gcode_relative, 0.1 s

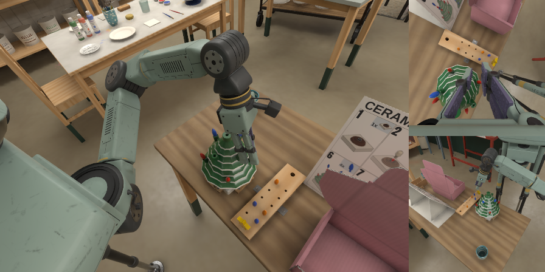R 496 -225 209, -13 -31 -94, -98 -12 18, 19. Base. Camera 217 -320 650, 49 40 -78, 51 -85 -11

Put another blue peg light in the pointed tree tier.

G91 G1 X-11.9 Y-10.8 Z-17.1 A-0.5 B-1.2 C-3.3 S18.7
